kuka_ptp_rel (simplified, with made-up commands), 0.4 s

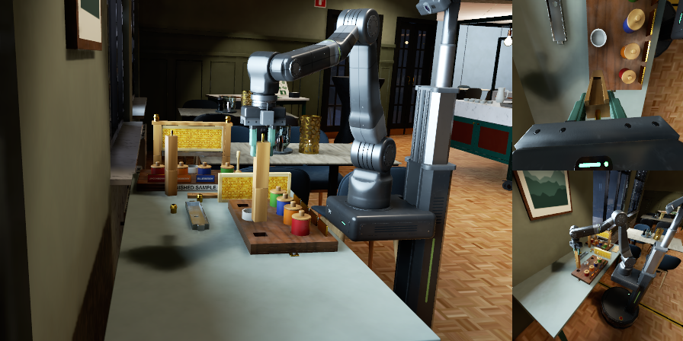R joints -37 30 72 0 78 124, 507 257 259, 0 0 -100, -100 -6 0, 36. Torso joints 448. Base. Camera 819 1559 503, -22 -95 -22, -98 21 4

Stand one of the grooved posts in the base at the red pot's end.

PTP_REL {A1 -1.31, A2 1.55, A3 1.75, A4 0.02, A5 -3.36, A6 5.10}
GRIP(25.9)
